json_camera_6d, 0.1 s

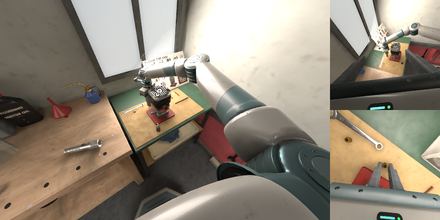R -121 -52 876, 0 68 73, 50 -63 59, 21. L -363 -173 150, 45 -17 88, 85 40 -36, 128. Base. Head -24 47. Camera 643, 0 -68 -73
{"right": {"position": [-0.121, -0.052, 0.876], "rotation": [-0.865, -0.368, 0.342, 0.502, -0.632, 0.591], "gripper": 0.021}, "left": {"position": [-0.363, -0.173, 0.150], "rotation": [0.287, -0.902, -0.322, 0.846, 0.396, -0.358], "gripper": 0.128}, "base": [0.000, 0.000, 0.000], "head": [-0.427, 0.817]}

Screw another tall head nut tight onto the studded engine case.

{"right": {"position": [-0.121, -0.048, 0.880], "rotation": [-0.865, -0.368, 0.341, 0.502, -0.632, 0.590], "gripper": 0.021}, "left": {"position": [-0.363, -0.173, 0.150], "rotation": [0.288, -0.902, -0.322, 0.845, 0.397, -0.357], "gripper": 0.128}, "base": [0.000, 0.000, 0.000], "head": [-0.427, 0.816]}
